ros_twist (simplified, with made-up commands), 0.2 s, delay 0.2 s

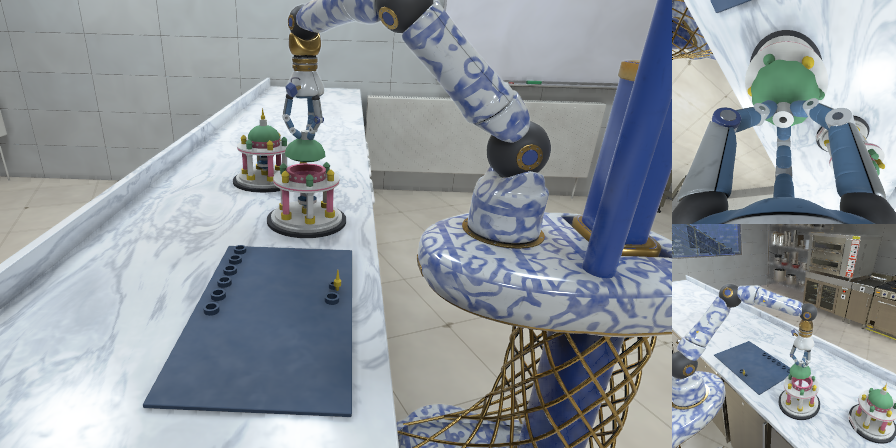R 485 -272 247, -1 1 -100, 71 -71 -1, 18, tips 0 -17 146, 15 8 145, -14 8 146. Base. Camera 389 849 509, 1 -91 -41, -100 -2 2

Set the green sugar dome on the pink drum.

twist: {linear: {x: 0.002, y: -0.004, z: -0.048}, angular: {x: -0.02, y: 0.00, z: -0.03}}
gripper: {position: 0.003}
thumb: {thumb_x: 0.000, thumb_y: 0.000, thumb_z: 0.000}
index: {index_x: 0.000, index_y: 0.000, index_z: 0.000}
middle: {middle_x: 0.000, middle_y: 0.000, middle_z: 0.000}
cmd_vel: {linear: {x: 0.000, y: 0.000}, angular: {z: 0.00}}
